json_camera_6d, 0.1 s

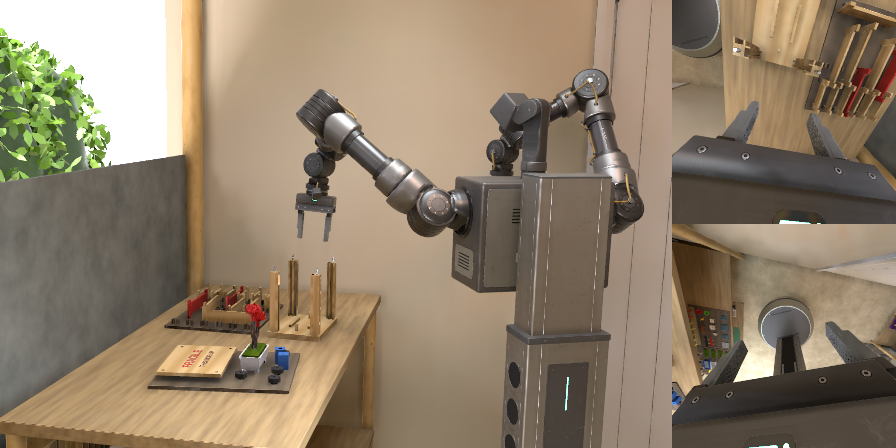R 487 -8 2302, -2 99 15, 97 -2 23, 110. L -67 34 2261, -9 99 12, -97 -12 21, 68. Base. Camera 618, 2 -99 -15
{"right": {"position": [0.487, -0.008, 2.302], "rotation": [-0.225, -0.150, 0.963, 0.974, -0.015, 0.225], "gripper": 0.110}, "left": {"position": [-0.067, 0.034, 2.261], "rotation": [-0.223, 0.097, -0.970, -0.970, -0.118, 0.211], "gripper": 0.068}, "base": [0.000, 0.000, 0.000]}

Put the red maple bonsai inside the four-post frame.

{"right": {"position": [0.487, -0.008, 2.302], "rotation": [-0.225, -0.150, 0.963, 0.974, -0.015, 0.225], "gripper": 0.110}, "left": {"position": [-0.085, 0.034, 2.253], "rotation": [-0.378, 0.070, -0.923, -0.917, -0.167, 0.363], "gripper": 0.068}, "base": [0.000, 0.000, 0.000]}
